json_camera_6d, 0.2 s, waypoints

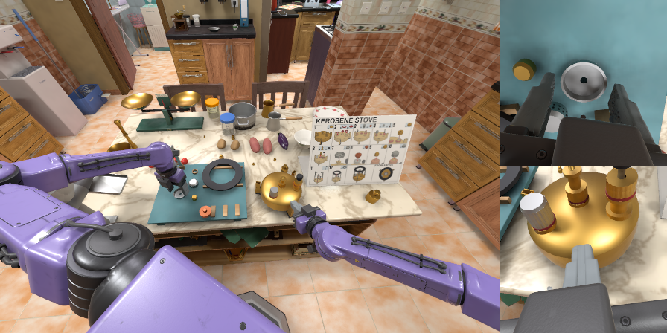R 166 146 679, -28 -30 91, 94 -26 21, 0. L -298 97 752, 0 66 75, -96 -20 18, 61. Base. Head 31 49. Camera 701, 0 -66 -75
{"right": {"position": [0.166, 0.146, 0.679], "rotation": [-0.171, -0.919, -0.355, 0.944, -0.256, 0.208], "gripper": 0.000}, "left": {"position": [-0.298, 0.097, 0.752], "rotation": [-0.271, 0.725, -0.633, -0.963, -0.202, 0.180], "gripper": 0.061}, "base": [0.000, 0.000, 0.000], "head": [0.541, 0.855]}

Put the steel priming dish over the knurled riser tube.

{"right": {"position": [0.166, 0.147, 0.683], "rotation": [-0.172, -0.922, -0.348, 0.944, -0.255, 0.208], "gripper": 0.000}, "left": {"position": [-0.297, 0.110, 0.767], "rotation": [-0.271, 0.726, -0.632, -0.963, -0.202, 0.180], "gripper": 0.061}, "base": [0.000, 0.000, 0.000], "head": [0.539, 0.855]}
